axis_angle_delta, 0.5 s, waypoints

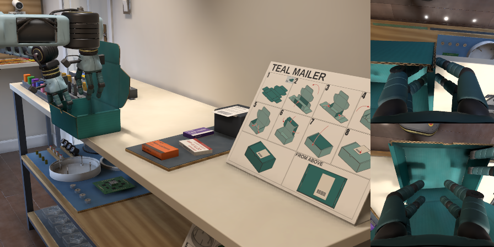R 456 82 948, 2 14 -99, -15 98 14, 36, tips 18 -22 131, 19 30 131, -19 24 131, -19 -23 131. L 396 228 855, 20 -3 -98, -13 99 -6, 5, tips 18 12 127, 19 -10 127, -19 -10 127, -19 11 128. Base. Camera 19 -1390 1275, 46 85 -28, 88 -48 -1

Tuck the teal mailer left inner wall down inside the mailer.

right position: 0.7 12.7 -0.7; rotation: 1.00 -0.06 0.04 26.7; gripper: 1.9; thumb: 0.0 1.0 0.0; index: 0.0 -0.9 0.0; middle: 0.0 -0.9 0.0; ring: 0.0 0.9 0.0
left position: 0.0 0.0 -0.1; rotation: 0.77 -0.62 -0.17 0.1; gripper: 0.0; thumb: 0.0 -0.3 -0.1; index: 0.0 0.4 -0.1; middle: 0.0 1.0 -0.5; ring: 0.0 -1.3 -0.6
base: 0.0 0.0 0.0
